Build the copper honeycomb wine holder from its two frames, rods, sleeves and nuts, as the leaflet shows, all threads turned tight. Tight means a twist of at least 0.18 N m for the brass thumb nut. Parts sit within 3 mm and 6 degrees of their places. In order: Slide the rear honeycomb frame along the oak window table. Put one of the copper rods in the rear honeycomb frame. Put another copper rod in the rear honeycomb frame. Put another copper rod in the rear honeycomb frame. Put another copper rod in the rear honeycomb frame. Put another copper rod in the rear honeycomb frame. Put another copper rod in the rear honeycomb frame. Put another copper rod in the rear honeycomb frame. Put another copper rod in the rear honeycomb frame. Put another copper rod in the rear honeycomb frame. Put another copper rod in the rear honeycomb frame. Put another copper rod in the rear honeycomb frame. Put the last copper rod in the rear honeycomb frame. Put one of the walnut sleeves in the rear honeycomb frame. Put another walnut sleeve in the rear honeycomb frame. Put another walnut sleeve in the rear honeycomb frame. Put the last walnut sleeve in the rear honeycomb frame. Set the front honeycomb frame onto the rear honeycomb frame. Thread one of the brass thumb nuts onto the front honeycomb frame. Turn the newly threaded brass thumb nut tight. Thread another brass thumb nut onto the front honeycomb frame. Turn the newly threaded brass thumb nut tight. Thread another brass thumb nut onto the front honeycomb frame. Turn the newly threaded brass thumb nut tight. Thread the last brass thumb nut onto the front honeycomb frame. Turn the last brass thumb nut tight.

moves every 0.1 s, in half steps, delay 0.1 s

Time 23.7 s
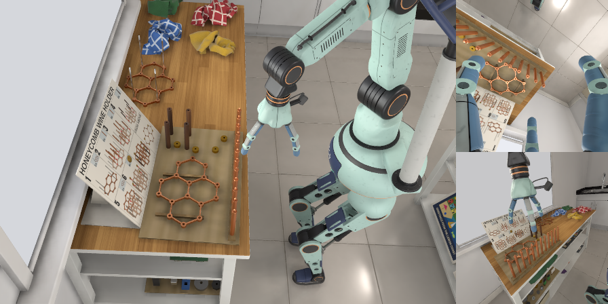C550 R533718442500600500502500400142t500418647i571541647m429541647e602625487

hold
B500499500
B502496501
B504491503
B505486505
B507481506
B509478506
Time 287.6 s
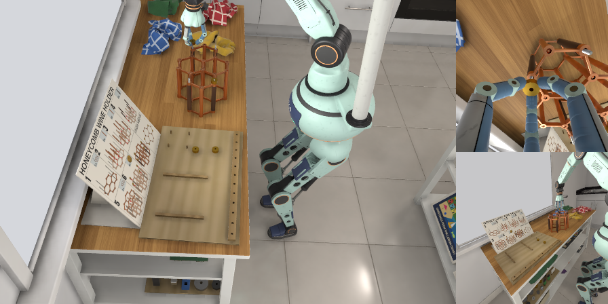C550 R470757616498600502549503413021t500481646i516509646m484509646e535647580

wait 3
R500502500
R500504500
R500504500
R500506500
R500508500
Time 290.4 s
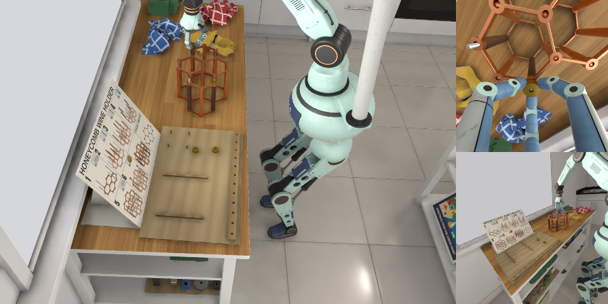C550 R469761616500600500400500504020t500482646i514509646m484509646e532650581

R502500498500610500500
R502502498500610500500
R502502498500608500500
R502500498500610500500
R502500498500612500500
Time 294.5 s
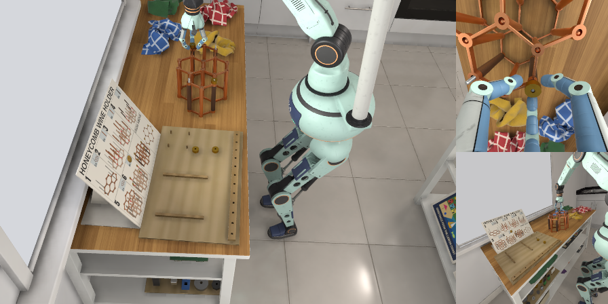C550 R470762616500600500402500520033t500476646i521512646m479513647e533650581

R500500500500394500500
R500500500500392500500
R500500500500392500500
R500500500500392500500
R500500500500394500500
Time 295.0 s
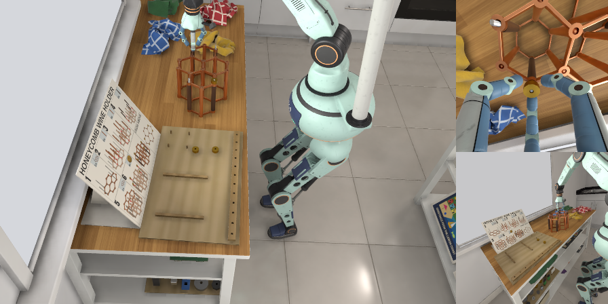C550 R470762616500600500432500427033t500476646i521512646m479513647e533650581

R500500500500396500500
R500500500500394500500
R500500500500392500500
R500500500500394500500
R500500498500394500500
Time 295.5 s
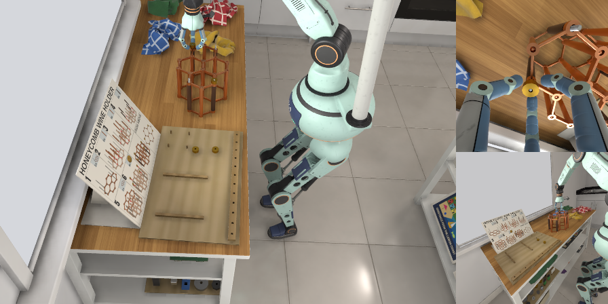C550 R470762616501600500525500403033t500476646i521512646m479513647e532650581

R500500498500402500500
R500500500500440500500
R500500502500478500500
hold
R500500500
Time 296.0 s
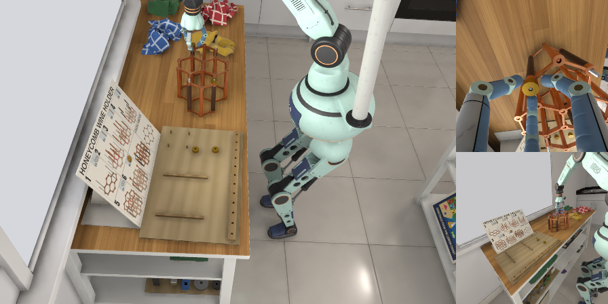C550 R470762616501600500574500433033t500476646i521512646m479512647e532650581

Rt500505500i496498500m505497500
R498500502500506500500
R497500506500510500500t500505500i496498500m505497500
R498500504500510500500t500501500m502498499
R500500502500514500500t500504499i494497498m506496497
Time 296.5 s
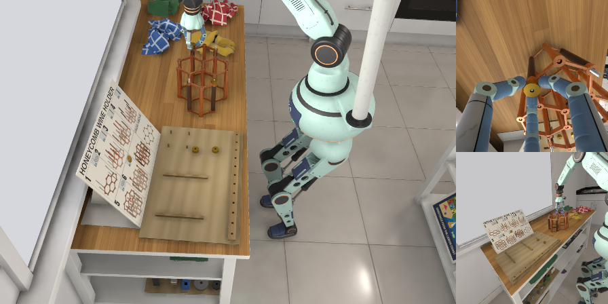C550 R469762617501600500570500428024t500481646i517510647m483510647e532650582

R500500500500528500500t500507497i491495496m510493495
R500500500500544500500t500507497i490494495m511493495
R498500500500570500500t500505498i492496496m509494496
R500500502500592500500t500504498i492497496
R500500502500602500500i491497496
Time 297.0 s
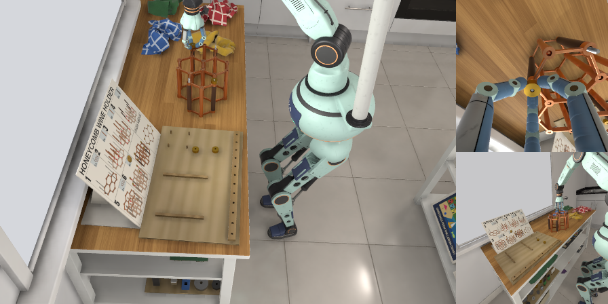C550 R469762617501600500524500403021t500483646i517508646m485510647e532650582

R500500502500606500500t500505497i489497495m509492494
R498500502500606500500t500506497i488496494m511492494
R498500502502606500500t500507497m511491494
R498500502502604500500i487495494
R500500502500604500500i487496494
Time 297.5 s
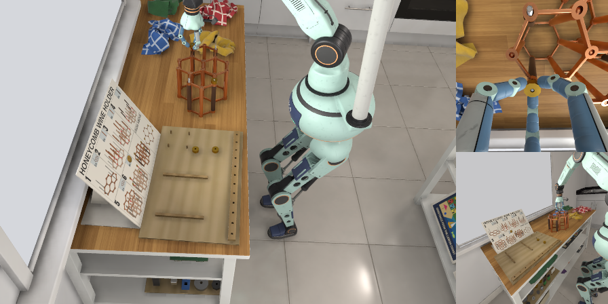C550 R469762617500600500432500427020t500483645i517508646m485510646e532650582

R500500502500606500500m510492494
R500500502500606500500
R500498502500604500500
R500500502500606500500
R500500502500606500500
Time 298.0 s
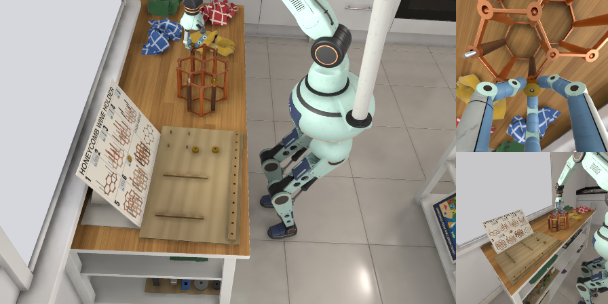C550 R469762617500600500401500517020t500482646i517508646m485510646e532650582

R500498502500606500500
R500500502500606500500
R500500502500604500500
R500498502500606500500
R500500502500606500500
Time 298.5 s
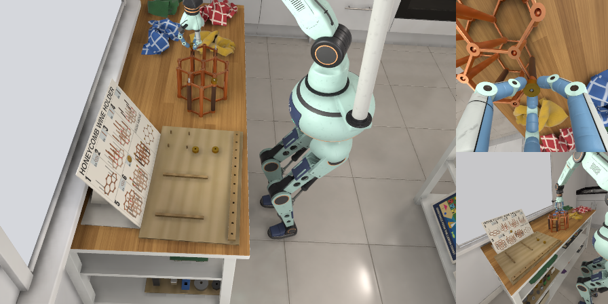C550 R469762617500600500461501592020t500482646i516508646m485509646e532650582

R500500502500604500500
R500498502500604500500i488498495
R500500502500606500500
R500500502500606500500
R500498500500606498500
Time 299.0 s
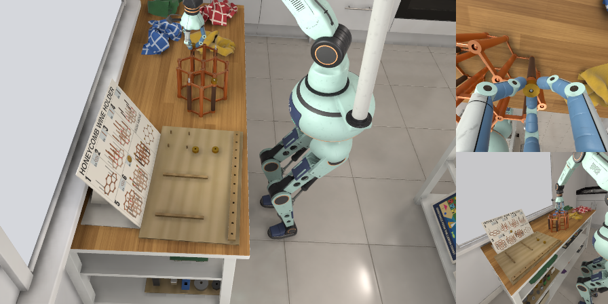C550 R469762617500600499556501583020t500482646i515508645m484509646e532650582

R500500500502604498500
R500500500502604500500
R500498500500606500500
R500500500500604500500
R500500500500598500500
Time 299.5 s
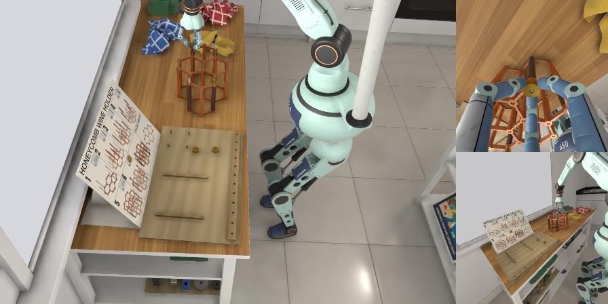C550 R469762617500600500600500499020t500483646i515509645m483509646e532650582

R500498500500560500500i490495496m513493494
R500500500500520500500
Rt500505497i492496496m511494494
Rt500504499i493498497m509494496
Rt500503499i495498498m507496497
R500500500500496500500t500501499i498499499m502499499
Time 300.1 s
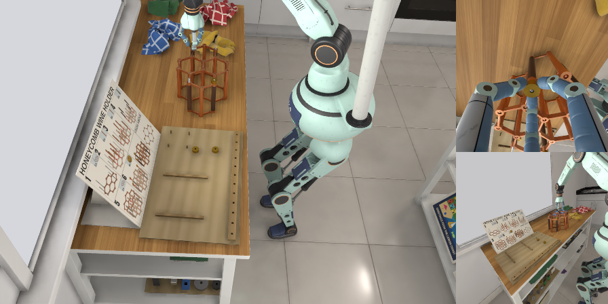C550 R469762617500600500596500472021t500482646i516509646m484510646e532650582

R500500500500492500500t500499500i501500500m499501500
R500500500500480500500t500497500i503502500m497502500
R500500500500464500500t500496500i503502500m497502500
R500500500500434500500
R500500500500408500500t500498500i503501500m498501500
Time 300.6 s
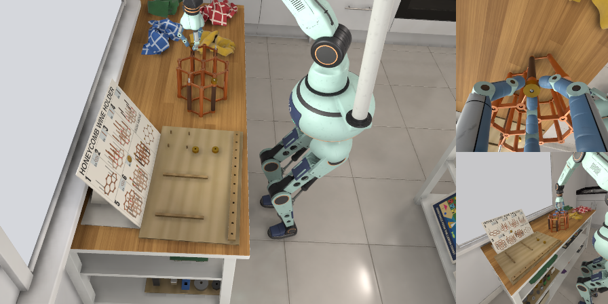C550 R469762617500600500600500502028t500478646i519511646m480512647e532650582

R500500500500396500500t500498501
R500500500500394500500i502501501
R500500500500392500500
R500500500500394500500t500499500
R500500500500392500500
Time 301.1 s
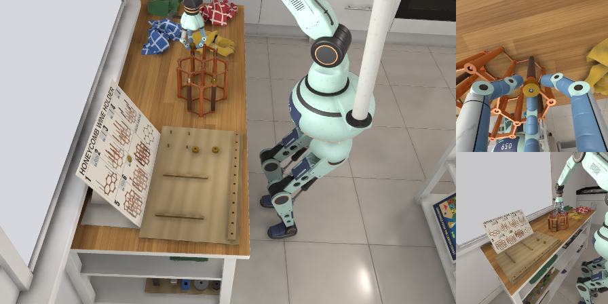C550 R469762617500600500552500586032t500476647i521512647m479512647e532650582

R500500500500394500500
R500500500500392500500
R500500500498394500500
R500500500498394500500
R500500500500394500500
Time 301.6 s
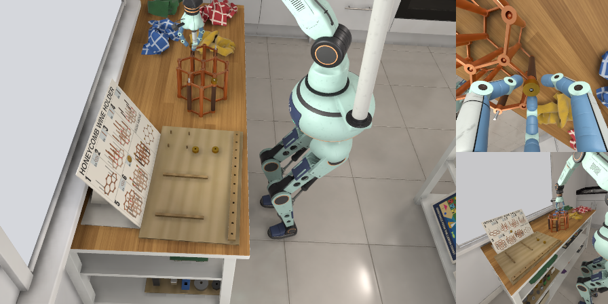C550 R469762617500600500455501589033t500476646i521512647m479512647e532650582

R500500500500394500500
R500500500500394500500
R500500500500392500500
R500500500500392500500
R500500500500394500500
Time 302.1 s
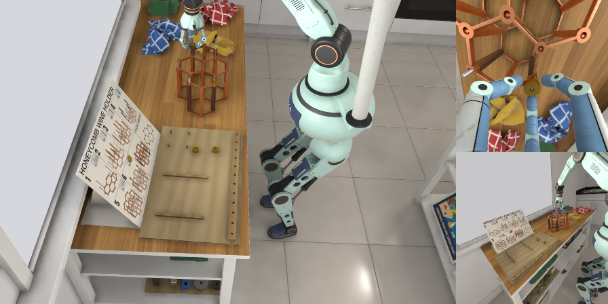C550 R469762617500600500401500510033t500476646i521512647m479512647e532650582

R500500500500394500500
R500500500500394500500
R500500500500394500500
R500500500500392500500
R500500500500392500500
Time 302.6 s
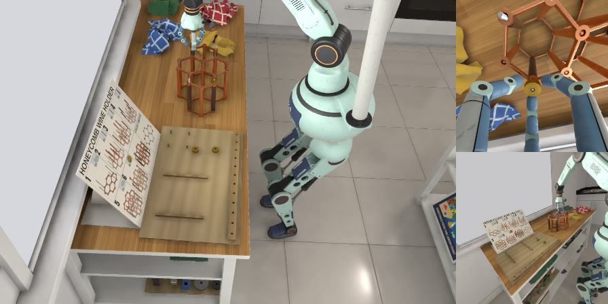C550 R469762617500600500439500421033t500476646i521512647m479512647e532650582

R500500500500394500500
R500500500500394500500
R500500500500392500500
R500500500500392500500
R500500500500392500500
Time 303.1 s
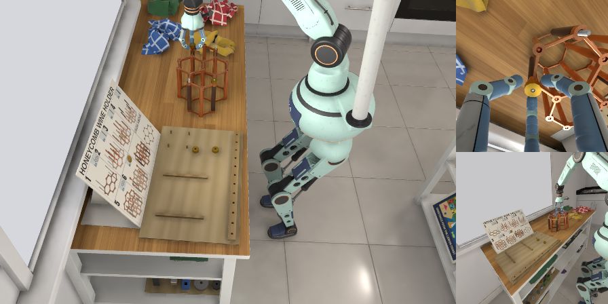C550 R469762617500600500534500406033t500476646i521512647m479512647e532650582

R500500500500402500500
R500500500500440500500
R500500500500478500500
hold
hold
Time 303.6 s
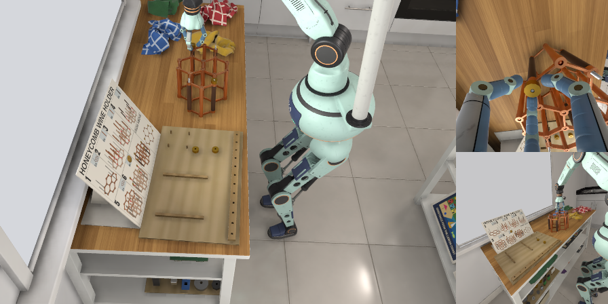C550 R469762617501600500574500433033t500476646i521512647m479512647e532650582

R500500500500506500500t500505500i495497500m504497500
R500500500500510500500
R500500500500512500500t500505500i494497499m504497500
R500500500500514500500t500501500m503499499
R500500500500526500500t500504498i493497497m506497497
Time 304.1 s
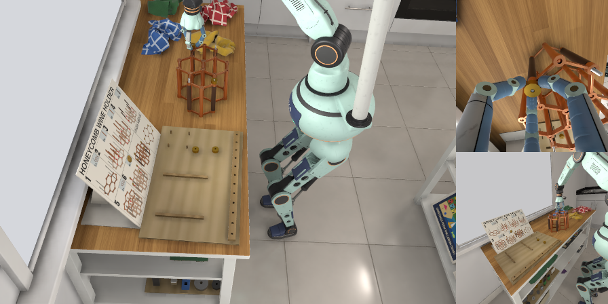C550 R469762617501600500568500426023t500481647i517509647m482510647e532650582

R500500500500544500500t500506497i491495495m509495495
R500500500500570500500
R500500500500594500500t500505498i491496496m508494496
R500498502500602500500t500505498i490497496m509493496
R498498502500606500500t500506497i488497495m510493495
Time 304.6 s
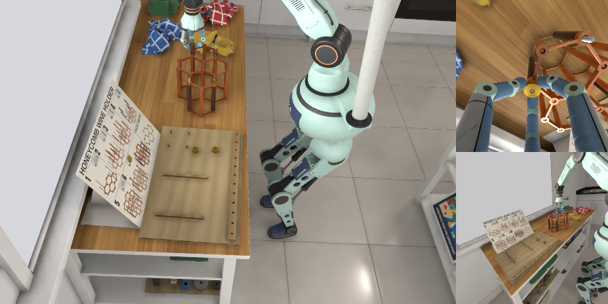C550 R469762617500600500504500400020t500483645i516507646m484510646e532650582

R498498500500606500500t500507497i487496494m511492494
R498498500500606500500i486495493m511491494
R498500502500606500500
R498500502500604498500i486496493m510491494
R498498502500606498500i485497494
